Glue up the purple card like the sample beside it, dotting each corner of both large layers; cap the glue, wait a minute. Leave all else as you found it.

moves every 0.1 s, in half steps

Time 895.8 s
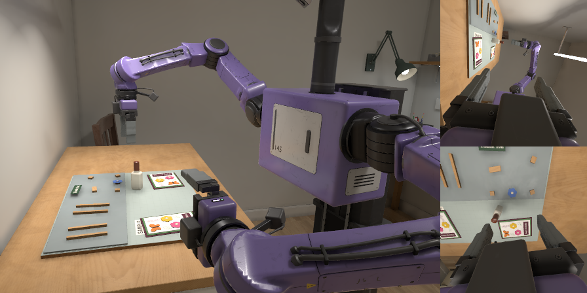C514 R425565517500600500457500590094e494493562 L487559384458500591499400500094e593543338

hold
hold
hold
hold
hold
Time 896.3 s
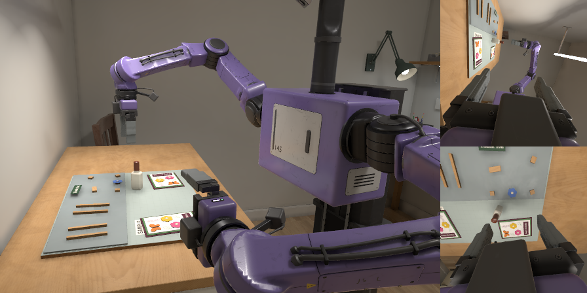C514 R425566517500600500457500590094e494493562 L487559384458500591499400500094e593543338

hold
hold
hold
hold
hold
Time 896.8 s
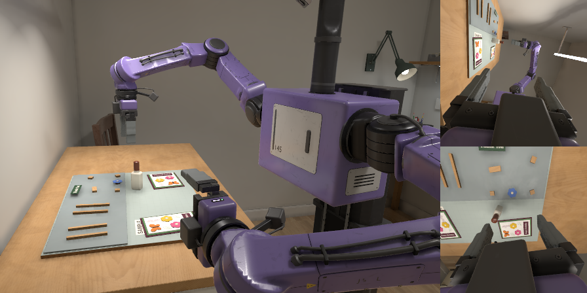C514 R425566517500600500457500590094e494493562 L487559384458500591499400500094e593543338

hold
hold
hold
hold
hold
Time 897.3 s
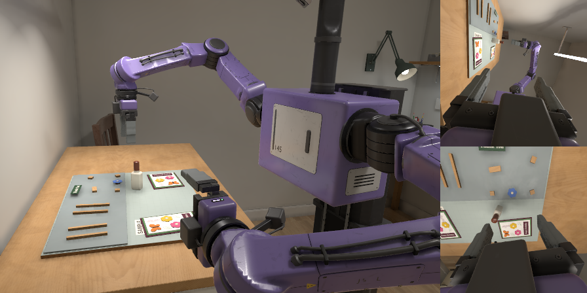C514 R425565517500600500457500590094e494493562 L487559384458500591499400500094e593543338

hold
hold
hold
hold
hold
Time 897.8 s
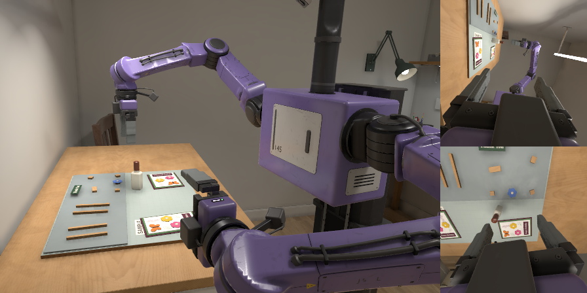C514 R425566517500600500457500590094e494493562 L487559384458500591499400500094e593543338

hold
hold
hold
hold
hold
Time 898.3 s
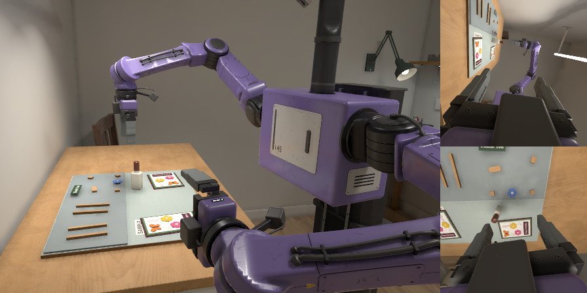C514 R425566517500600500457500590094e494493562 L487559384458500591499400500094e593543338

hold
hold
hold
hold
hold
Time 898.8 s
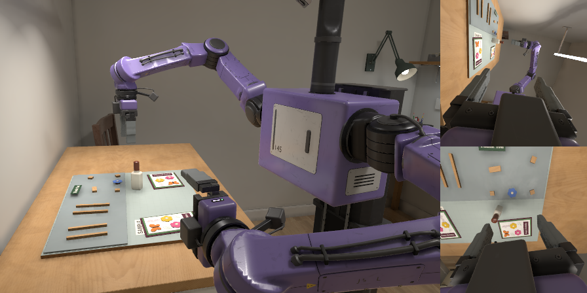C514 R425566517500600500457500590094e494493562 L487559384458500591499400500094e593543338

hold
hold
hold
hold
hold
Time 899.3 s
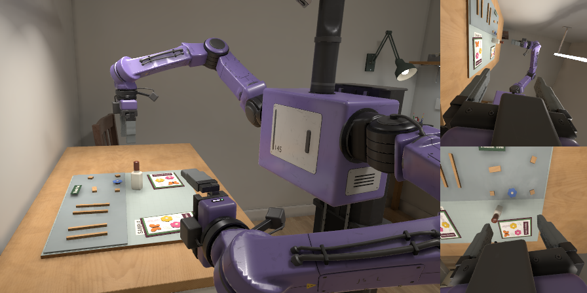C514 R425566517500600500457500590094e494493562 L487559384458500591499400500094e593543338

hold
hold
hold
hold
hold
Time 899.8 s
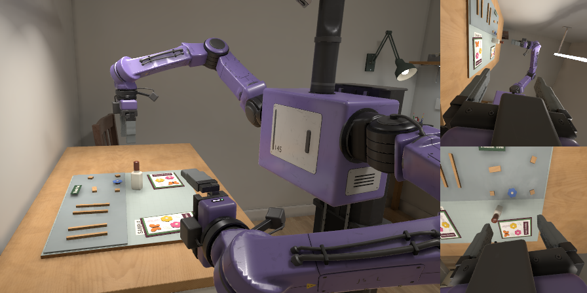C514 R425566517500600500457500590094e494493562 L487559384458500591499400500094e593543338

hold
hold
hold
hold
hold
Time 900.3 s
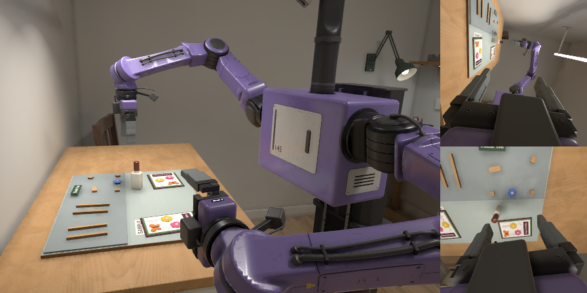C514 R425566517500600500457500590094e494493562 L487559384458500591499400500094e593543338

hold
hold
hold
hold
hold
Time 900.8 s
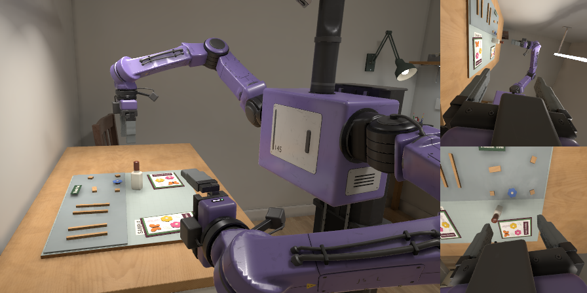C514 R425566517500600500457500590094e494493562 L487559384458500591499400500094e593543338

hold
hold
hold
hold
hold
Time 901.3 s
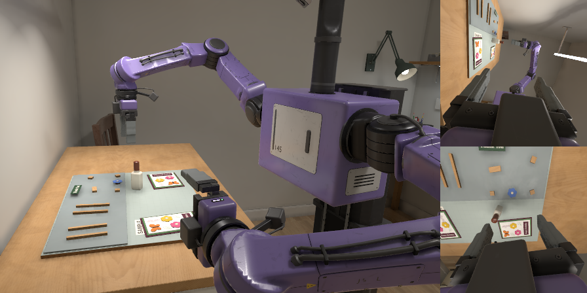C514 R425566517500600500457500590094e494493562 L487559384458500591499400500094e593543338

hold
hold
hold
hold
hold
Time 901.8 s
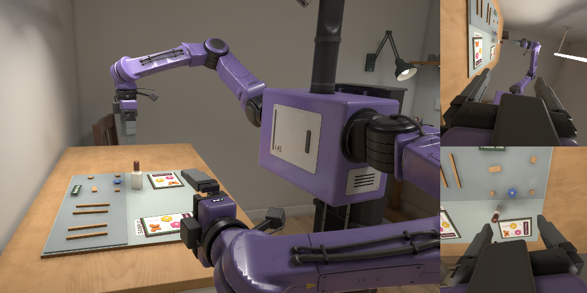C514 R425566517500600500457500590094e494493562 L487559384458500591499400500094e593543338

hold
hold
hold
hold
hold
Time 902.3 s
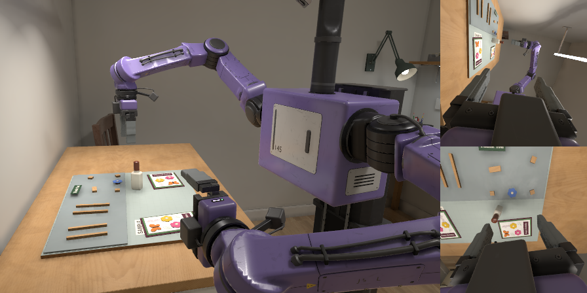C514 R425565517500600500457500590094e494493562 L487559384458500591499400500094e593543338

hold
hold
hold
hold
hold
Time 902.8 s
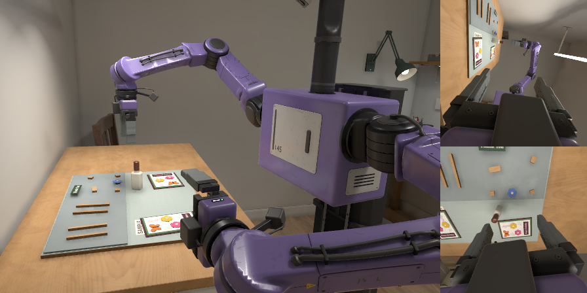C514 R425566517500600500457500590094e494493562 L487559384458500591499400500094e593543338

hold
hold
hold
hold
hold
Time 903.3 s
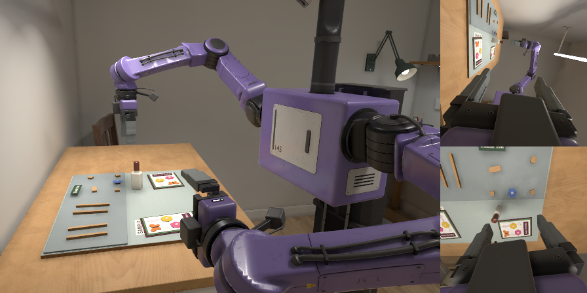C514 R425566517500600500457500590094e494493562 L487559384458500591499400500094e593543338

hold
hold
hold
hold
hold
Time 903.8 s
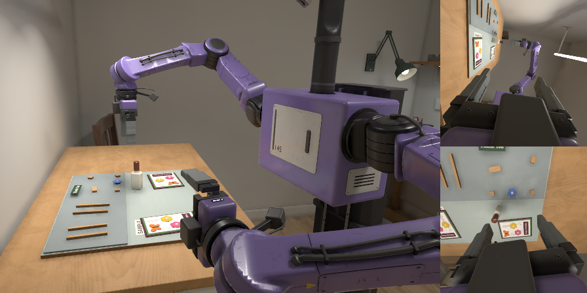C514 R425565517500600500457500590094e494493562 L487559384458500591499400500094e593543338

hold
hold
hold
hold
hold
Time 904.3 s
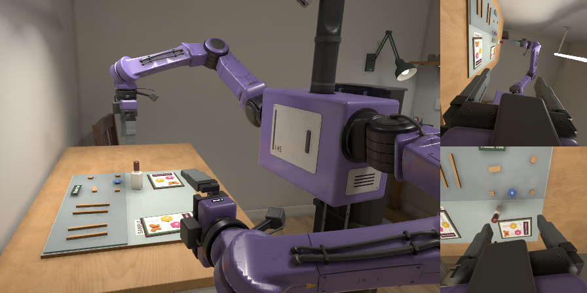C514 R425566517500600500457500590094e494493562 L487559384458500591499400500094e593543338

hold
hold
hold
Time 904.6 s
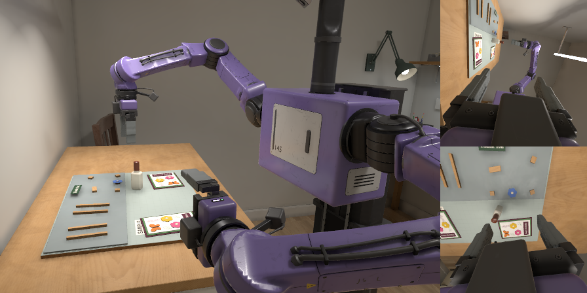C514 R425566517500600500457500590094e494493562 L487559384458500591499400500094e593543338

hold
hold
hold
hold
hold
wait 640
done
